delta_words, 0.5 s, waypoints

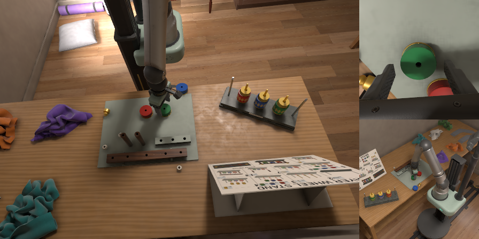R -121 777 479, 0 100 -1, -41 0 -91, 72. Base. Camera 833, -6 88 47, 100 6 0

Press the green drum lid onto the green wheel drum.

R down 31 B500500500
